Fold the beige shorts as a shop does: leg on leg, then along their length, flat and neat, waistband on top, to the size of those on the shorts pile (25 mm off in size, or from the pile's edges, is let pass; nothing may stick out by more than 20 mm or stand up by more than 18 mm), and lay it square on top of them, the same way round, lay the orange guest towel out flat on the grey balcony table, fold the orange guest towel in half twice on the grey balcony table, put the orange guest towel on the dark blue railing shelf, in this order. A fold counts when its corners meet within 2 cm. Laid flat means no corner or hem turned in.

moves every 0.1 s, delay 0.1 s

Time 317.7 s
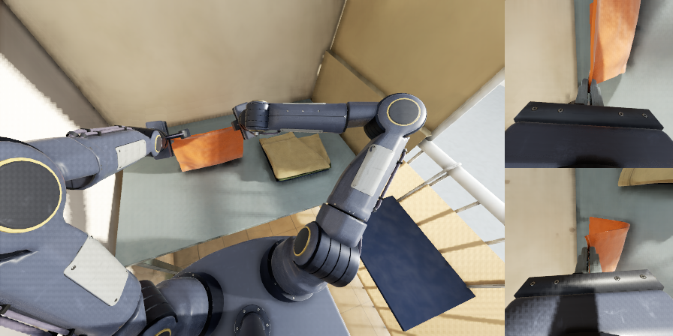C555 R483622391471570565535571438003e576570336 L421622371486570570514571431004e440532270

R502506493499499499500 L502506492
hold
R500500498
L500499499
hold
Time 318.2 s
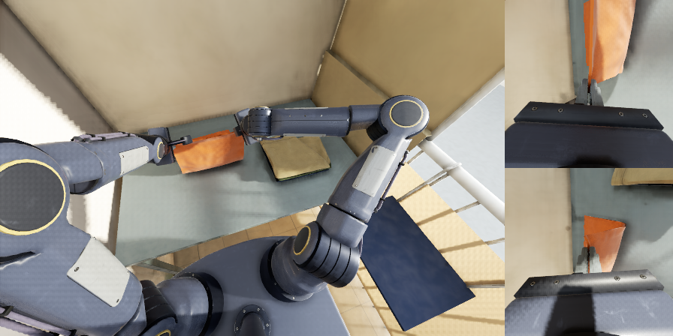C555 R484626387470572563537569438003e577570335 L423626368486572568514570430004e441532270

hold
R499499500 L500499500
R499499501 L499499501 B498500500
R499499502 L498500502 B496500500
R498499503 L498499503 B495500500
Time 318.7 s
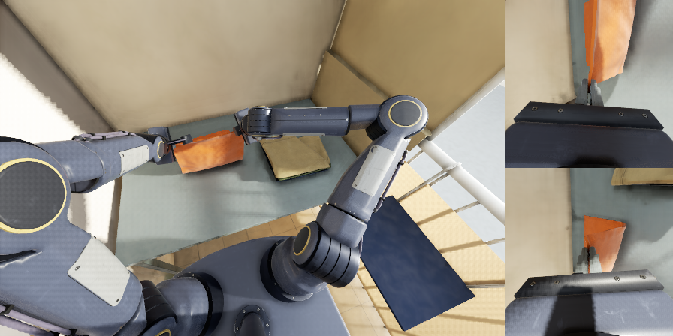C555 R484626388470572563537569438003e577570336 L423626368486572568514569429004e441532270

R498499505 L498499505 B494500500
R497499507 L497499507 B492500500
R497498507 L497499507 B491500500
R497499508 L497499508 B490500500
R497499509 L497500509 B489500500
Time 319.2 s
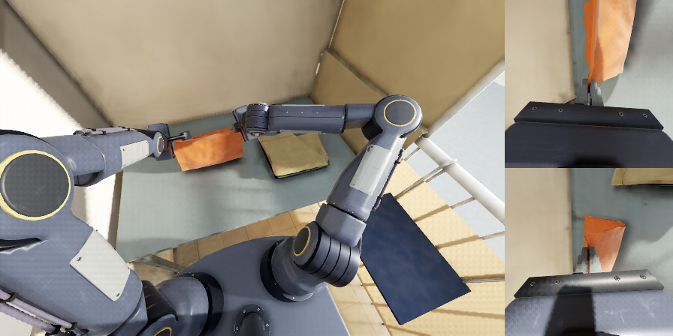C555 R483626392470572563537569438003e575571338 L421626372486572568514569429004e439533273

R496499510 L496499510 B488500500
R495499511 L496499511 B487501500
R495499512 L495499512 B485501500
R495499513 L495499512 B485500499
R495499513 L495499513e492506511 B485500499
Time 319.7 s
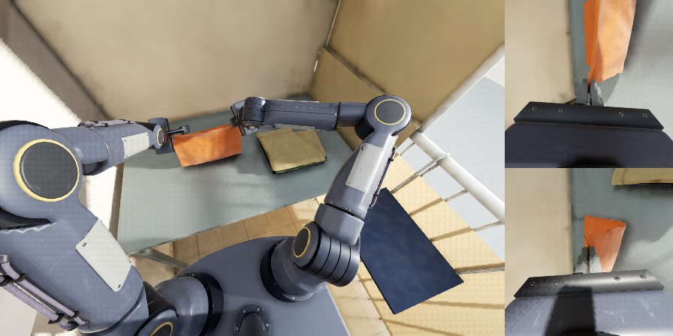C555 R481626399470572563537569438003e573573341 L419626379486572568514569429004e437535278

R495499515 L495499515e492507512 B484500500
R495499514 L494499514e494507512 B484500500
R495499514 L495499514e494507512 B484500500
R495499515 L495499515e494507512 B483500500
R495498514 L495499514e494507512 B483500500
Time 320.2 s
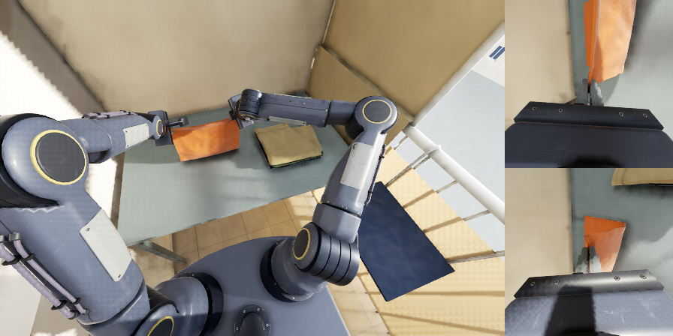C555 R478626406470572563537569438003e569576343 L417626387486572568514569429004e434538283

R495499514 L495499514e495508512 B484500499
R495499514 L495499514e495508512 B484500499
R495499514 L495499514e495508511 B484500500
R495499513 L495499513e495508511 B484500500
R495499512 L495499512e495508511 B485500500
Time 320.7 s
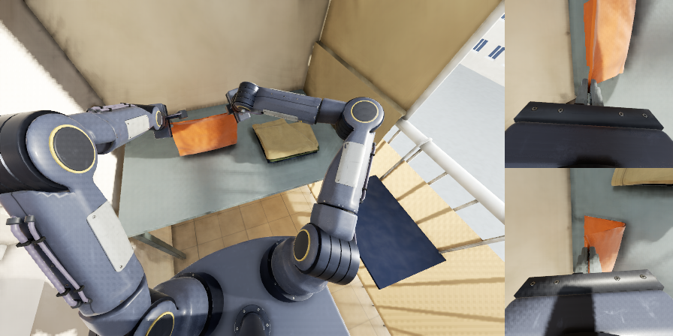C555 R475626416470572563537569438003e564579348 L414626396486572568514569429004e431542290

R496499512 L495499512e496508511 B486500500
R496499512 L495499512e496508510 B487500500
R496498510 L497499510500499500500e496507509 B488500500
R496499510 L497499509e497507508 B489500500
R497499508 L497499508e497507508 B490501500
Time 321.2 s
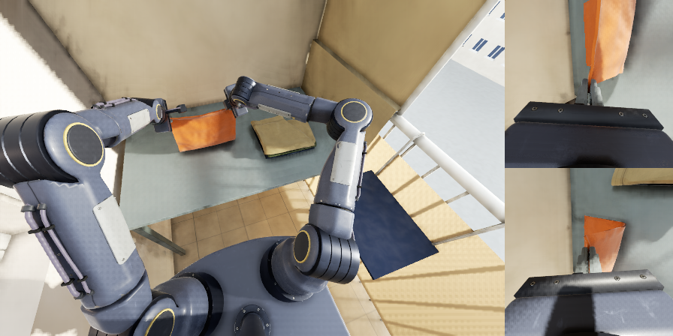C555 R473626422470572562537569438003e560582350 L411626403486572568515569429004e429546295

R497499507 L497499507e497506507 B491501500
R497499506 L497499506e498505506 B492500500
R498499504 L498499504e498505505 B494500500
R499499504 L499499504e498505505 B495500499
R499499503 L499499502e499503504 B496500499
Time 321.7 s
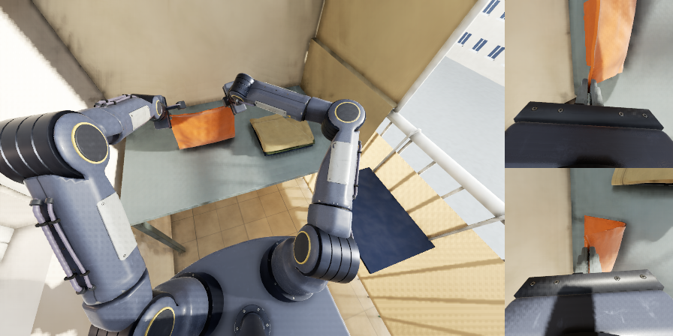C555 R471626426470572563537569438003e557584351 L410626407486572568515569429004e428548297

L500499501e500502503
hold
hold
hold
hold
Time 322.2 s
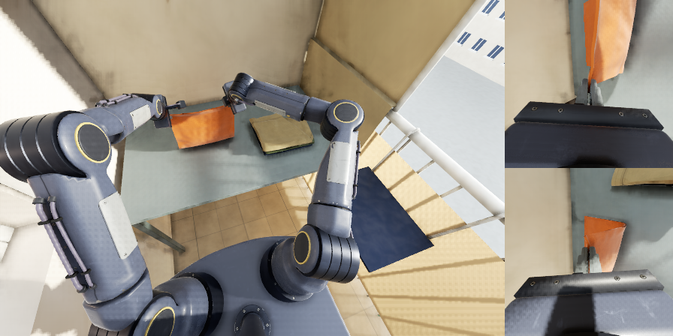C555 R471626427470572563537569438003e557584351 L410626408486572568515569429004e428549298

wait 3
R501501497 L501501497
R501504494 L501504494
R502507491500499499500 L502507490
R504509488500498499500 L503509488
R505512485 L504512485499500500500
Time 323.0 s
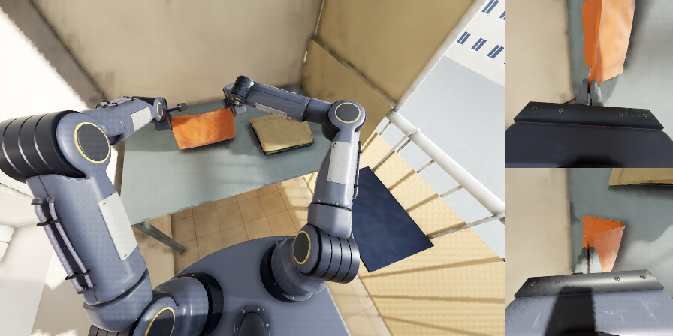C555 R472628425470572563538569438003e558584351 L410628406486572568515569430004e429548297

R505515482499498499500 L505515482
R505516481499497499500 L506516481
R505516481 L505517481
R505517481500498499500 L505517481499500500500
R505517482500497498500 L505516481
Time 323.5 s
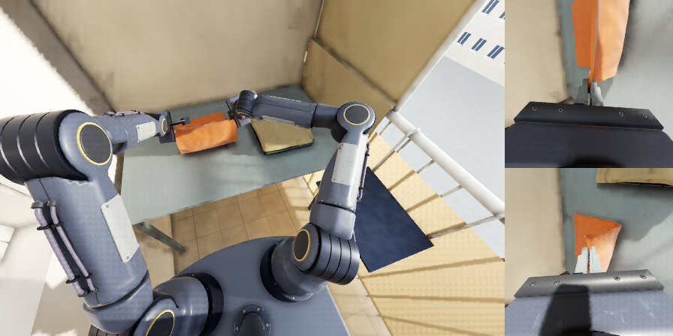C555 R474636417469573561540568439003e564585349 L413636397486573567515569429004e432546295

R505516482 L505515482499500499500
R506516481499498499500 L505516481
R505516481499498499500 L505517481
R505516482500498499500e508507499 L506517482499500500500
R505517482500498499500e508510500 L505516482
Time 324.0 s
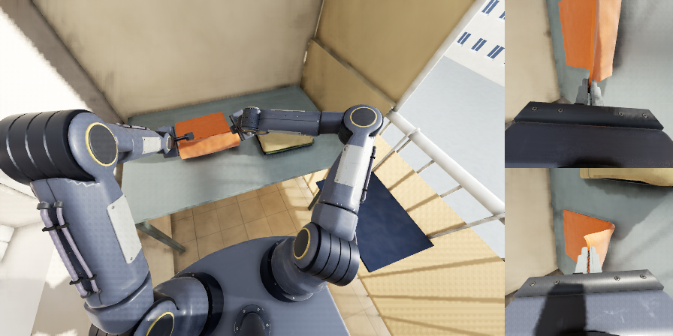C555 R477645407468574559544567441003e569586348 L416646387486574566515568428004e435546295

R505516482499498499500 L505516482
R505516482500498499500 L505517482
R505517482 L506517482
R506517482 L506516482
R505515482501499500500 L505516483501500500500
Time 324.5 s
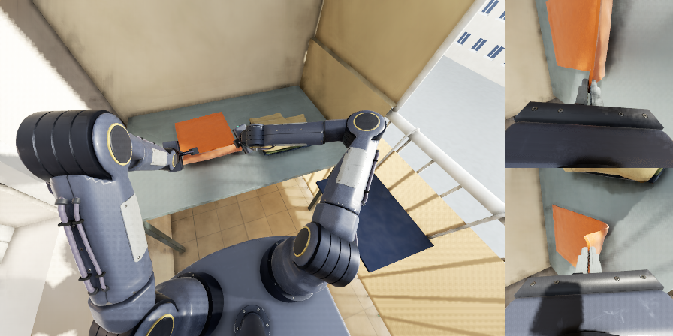C555 R480655398467574558547567442003e573590347 L419655378486574566515567427004e439547297

R505516482 L505516483
R506517482 L505516482e512508508
R506517481501500500500e509523500 L505517482501500500500e513509509
R505516482e511533500 L505517483e510510510
R505516482501499500500e511536499 L505517484501500501500e508511511
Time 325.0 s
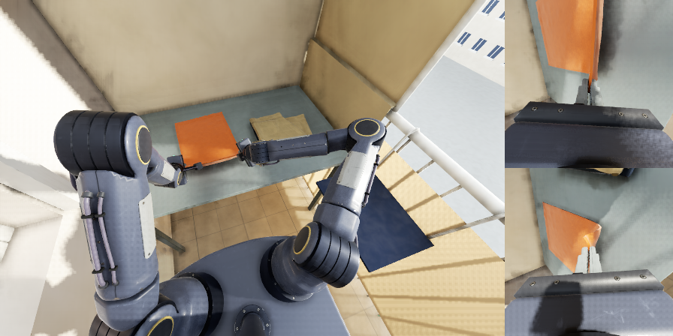C555 R483664388466573559547568444003e577598347 L422664369486573567515568428004e445550301

R505516483e510536497 L505516484e508511511
R505517483502500500500e510538495 L504517483501500500500e508513512
R505518483502500500500e509541493 L504517484502500500500e508516513
R505518483502500501500e510543489 L504517486503500500500
R505517483503500501500e510541487 L504517486503500500500
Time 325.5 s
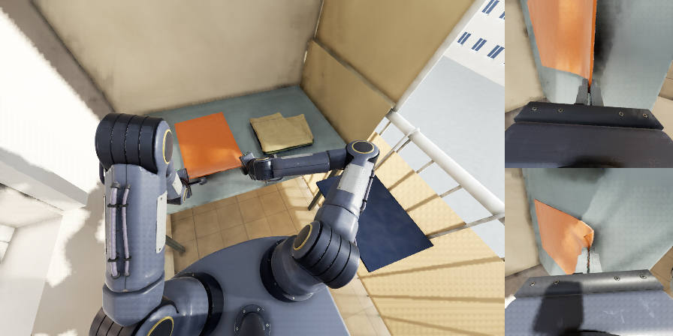C555 R486674379465572561547569445003e583619344 L424674360486571569514570430004e449557307

R505517482503500501500e509541484 L504517485503500501500
R505515483503500501500e509542480 L504515486503500501500
R504512485503500502500e509540477 L504512488504500501500
R503509486504500502500e508534478 L503510489504500500500
R503506489e505523483 L502507491503500500500
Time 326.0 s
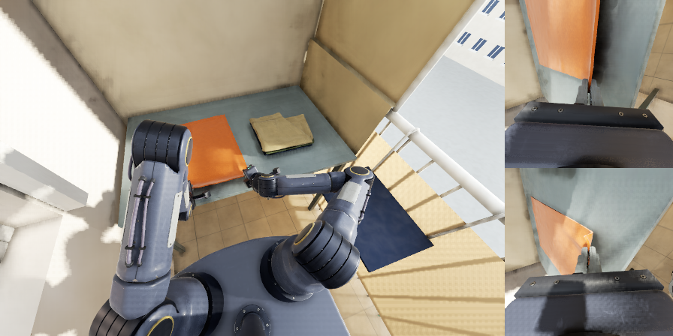C555 R489683371463567564545573449003e588641334 L427683354485567573514574434004e454567314

R501503493502500501500e503511491 L500503494502500501500
R500501496
R500500498 L500500499501500500500
hold
hold
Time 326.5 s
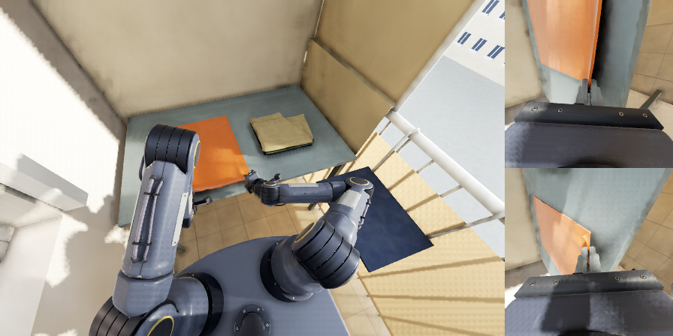C555 R490685368462564566544576451003e590647330 L427685351484564575513577437004e456572316

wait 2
R499499499501500500514 L499499499500500500510
R499498500501500500517 L499498500500500500516
hold
R500497500 L500497500
hold
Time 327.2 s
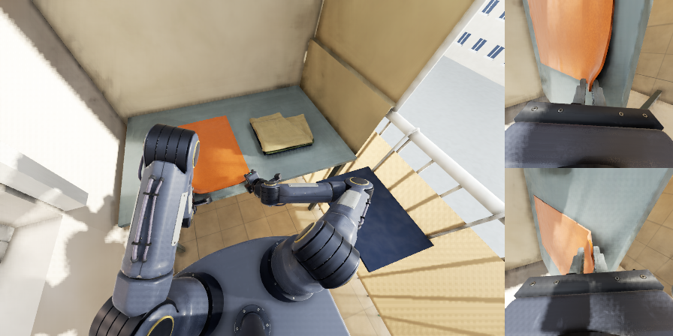C555 R490684368462564567543576452020e590647330 L427684352484564575513577437018e455571316

hold
L500500497
R500500497 L501500495
R501500494499500500500 L502499492
R502499493499500499503 L502499490499500500500
